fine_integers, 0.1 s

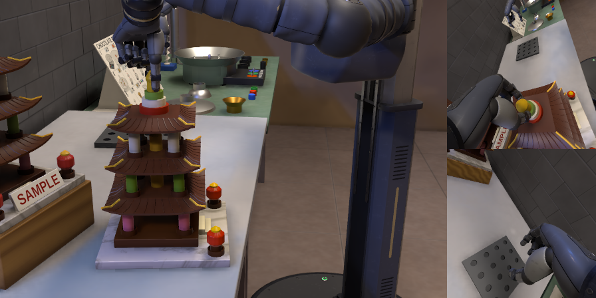R 437 -320 260, 0 0 -100, 100 6 0, 35, tips 16 12 125, 15 81 126, 6 43 74, -10 40 66, -21 39 59. L 566 246 308, -9 -1 -100, 0 100 -1, 10, tips 15 -29 125, 15 -64 126, 7 -45 64, -10 -42 57, -21 -41 52. Base. Camera 793 1238 540, -32 -89 -34, -94 34 0
43721,-31989,25965,-21582,-22824,-22,3455,1553,1240,12495,1487,8056,12562,643,4334,7418,-981,4005,6606,-2142,3896,5939,56619,24563,30757,52,-30535,133,1012,1520,-2942,12460,1525,-6405,12583,668,-4504,6449,-1024,-4172,5736,-2143,-4096,5212,0,0,0

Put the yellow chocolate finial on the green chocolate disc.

43749,-31988,25953,-21579,-22820,-15,3483,1568,1212,12496,1491,8102,12588,644,4335,7428,-983,4006,6617,-2119,3897,5945,56630,24560,30944,51,-30519,124,1285,1522,-2694,12456,1529,-6646,12574,665,-4505,6440,-1042,-4191,5703,-2070,-4020,5274,2,0,0
